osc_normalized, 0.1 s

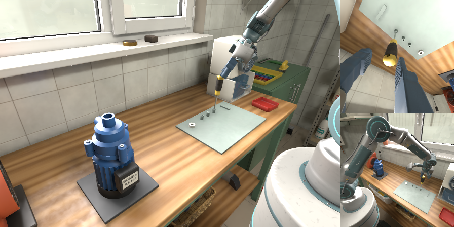R 642 -75 224, 21 37 -91, -79 62 7, 54. Base. Camera -127 487 539, 81 -31 -50, -35 -94 3

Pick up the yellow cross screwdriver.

[0.019, 0.019, 0.014, -0.029, 0.067, -0.196, -0.19, 0.000, 0.000, 0.000]
